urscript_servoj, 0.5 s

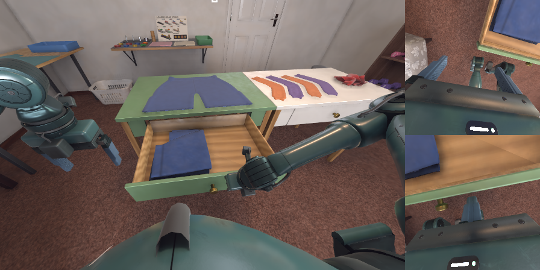R joints 93 47 -126 139 -135 71 -77, 332 -173 77, 33 -1 -94, 1 -100 1, 0. L joints 89 62 -73 125 98 -103 64, 359 240 262, 1 0 -100, 0 -100 0, 110. Torso joints 204. Base. Head -9 43. Camera 111 -12 555, 72 -11 -68, -15 -99 0
servoj([1.6253, 0.8216, -2.1910, 2.4223, -2.3633, 1.2366, -1.3416]) # right
rq_move(255) # right
servoj([1.5448, 1.0802, -1.2740, 2.1864, 1.7131, -1.8007, 1.1191]) # left
rq_move(0) # left
set_torso([0.204])
set_base([0.000, 0.000, 0.0000])
set_head([-0.1489, 0.7520])

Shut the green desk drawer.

servoj([1.6395, 0.8164, -2.1716, 2.3356, -2.3219, 1.1812, -1.4128]) # right
servoj([1.5439, 1.0789, -1.2746, 2.1839, 1.7123, -1.8007, 1.1177]) # left
set_base([0.000, 0.000, -0.0006])
